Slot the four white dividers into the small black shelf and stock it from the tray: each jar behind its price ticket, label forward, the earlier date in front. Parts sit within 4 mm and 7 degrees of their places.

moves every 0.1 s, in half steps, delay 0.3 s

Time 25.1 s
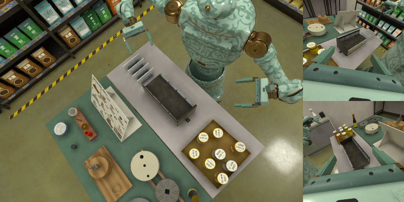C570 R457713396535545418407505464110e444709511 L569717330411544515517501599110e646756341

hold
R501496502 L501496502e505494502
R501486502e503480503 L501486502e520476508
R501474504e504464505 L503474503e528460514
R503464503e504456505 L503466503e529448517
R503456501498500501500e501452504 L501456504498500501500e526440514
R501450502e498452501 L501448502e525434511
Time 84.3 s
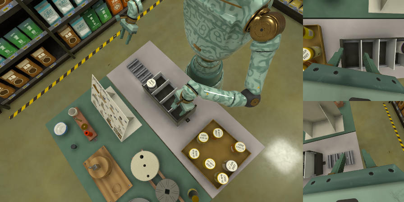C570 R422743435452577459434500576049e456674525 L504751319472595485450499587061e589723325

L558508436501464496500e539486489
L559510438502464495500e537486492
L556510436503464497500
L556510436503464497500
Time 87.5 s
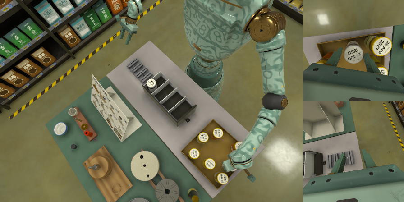C570 R422743435452577459435500576049e456674525 L568773248505599485406500465066e605711316

hold
L501498502500500500482
hold
hold
hold
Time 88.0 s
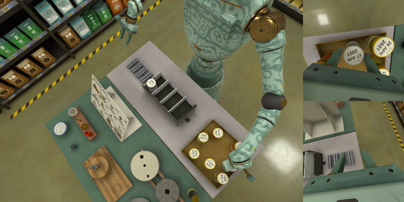C570 R422743435452577459435500576049e456674525 L567773249505599485406500465055e605711317

L502498499500500500492
L502484499500498500500
L500464500500496500500
L496436506498490501500
L490412514498484501500
L483404525500482500500
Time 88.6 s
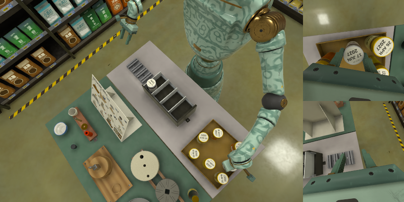C570 R422743435452578459435500576049e456674525 L568770248506599486407500463055e606710316

L474404536500480500500
L464416550500478500500
L456430564500478500500e499486492
L447450575500478500500
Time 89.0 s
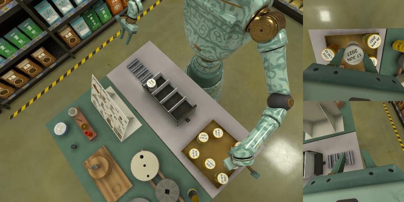C570 R422743435452577459435500576049e456674525 L564751254507599486413500451055e609705314

L441468581498478501500
L441482586500478500500
L441492588500478500500
L439496588500478500500
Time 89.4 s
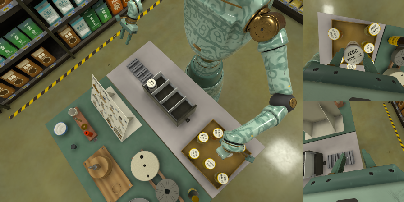C570 R422743435452578459435500576049e456674525 L553741269510599487422500437055e609702312

L439498588501478502500e459500493
L439498588501478502500
L439498588500478500500
L439496586500478500500
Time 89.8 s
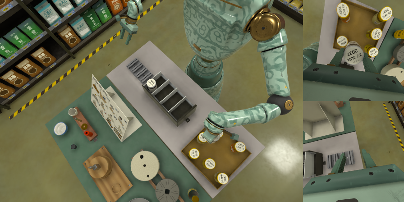C570 R422743435452578459435500576049e456674525 L540740288512599489434499425055e603701310

L439498586503478501500
L439498588503478501500
L441496588500478500500
L441496586500480500500
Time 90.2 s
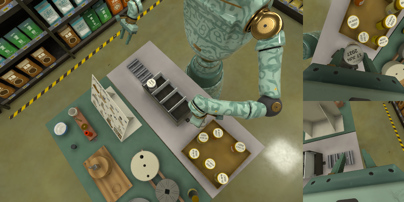C570 R422743435452578459435500576049e456674525 L526741307513599491447500415055e591699308

L441498586500480500500
L441498586500478500500
L441496588501478502500e420498525
L441496588501478502500e421502533
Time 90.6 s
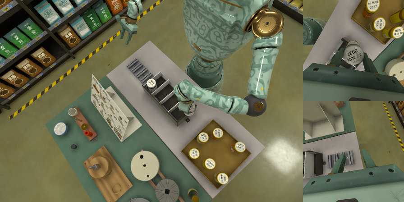C570 R422743435452578459435500576049e456674525 L513741326515599493462499408055e574697309

L439498586500478500500
L439498586500478500500
L441496586501478502500
L441496586501480502500e430500554
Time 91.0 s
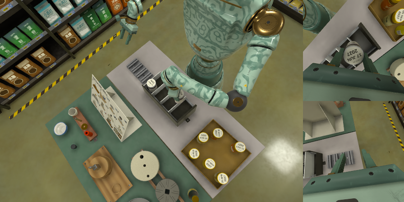C570 R422743435452577459435500576049e456674525 L499742345516599496478499402055e556696316

L441496586500480500500
L447498579500480500500
L452498569501482502500
L462496555501486502500
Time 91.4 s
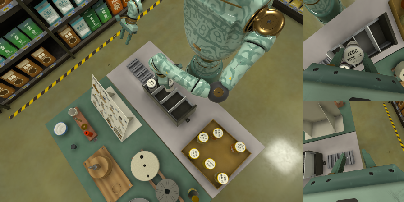C570 R422743435452578459435500576049e456674525 L486742364516599498494499400055e540695328

L472496541501490502500
L484496522500494500500e485504524
L494496508e496506512
Le501502502
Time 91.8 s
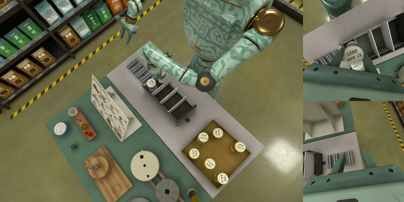C570 R422743435452578459435500576049e456674525 L477743376516599500505499400055e531693338

hold
hold
hold
L496514495501500502500
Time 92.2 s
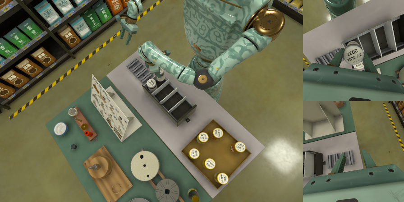C570 R422743435452578459435500576049e456674525 L476743377516599500507499400055e530694340

L492532490501498502500
L497546492
L499552498
L501548502
L503538501
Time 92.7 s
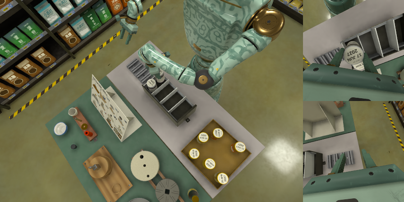C570 R422743435452578459435500576049e456674525 L475748376515599501507500400055e531699341

L503524501
L502512499
hold
L502502499
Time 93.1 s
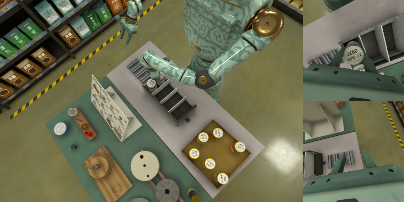C570 R422743435452578459435500576049e456674525 L475758376515599501507500400055e533704344

hold
hold
L500496500
hold
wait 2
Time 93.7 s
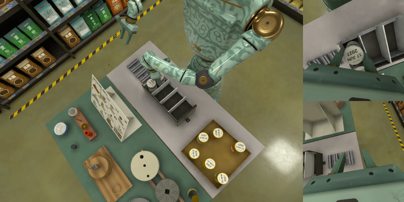C570 R422743435452577459435500576049e456674525 L475759376515599501507500400055e533704344

L503500501500500500510
L502500499500500500506
L502498499
L500484500500506500500
L502464499501512497500
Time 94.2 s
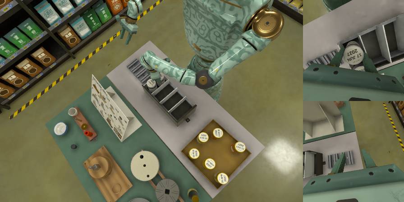C570 R422743435452577459435500576049e456674525 L475759376515599501507500400061e533704344

L504442494501522496500
L508424487500530494500
L523440463499534490500
L540476431499534490500
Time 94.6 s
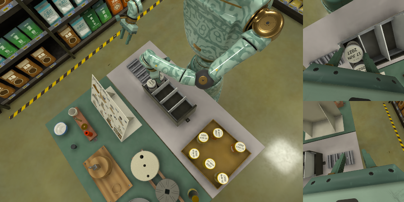C570 R422743435452577459435500576049e456674525 L476754376516599500501500400061e531700342

L551500413499536490500e541504448
L553506408499536490500e548504448
L554506410497536491500e547492446
L552506410495536491500
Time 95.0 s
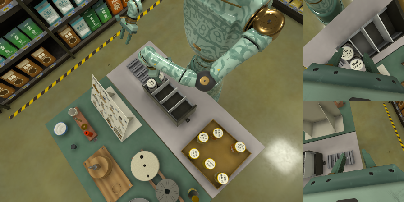C570 R422743435452577458434500576049e456674525 L482744365521598494475500403061e535695333

L552506410495536491500e551488451
L553506408495536491500e554490454
L551506409493536492500e558496459
L552506410493536492500e559492461
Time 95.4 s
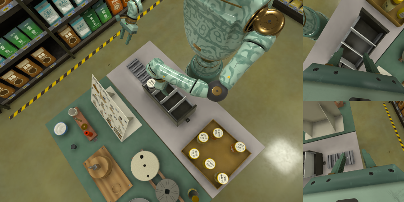C570 R422743435452577459434500576049e456674525 L493745345525596485449500414061e547693321

L552504410493536492500e564500465
L550504411494536494500
L550506411492536494500
L551506409492536494500
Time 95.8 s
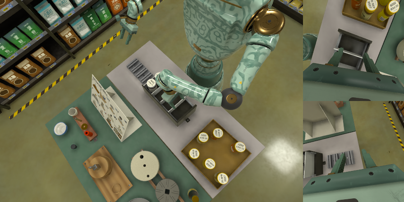C570 R422743435452577459434500576049e456674525 L504747325525593474428500431061e561693312

L549508409492536496500
L550510411490536497500
L550512411490536497500
L548512412490536497500e581514502
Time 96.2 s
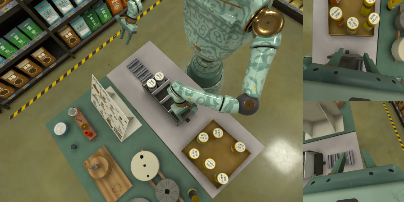C570 R422743435452577459434500576049e456674525 L517748302519590461410500456061e578697309

L548514412491536499500
L548518412489536499500
L548520412490536501500
L546520412490538501500
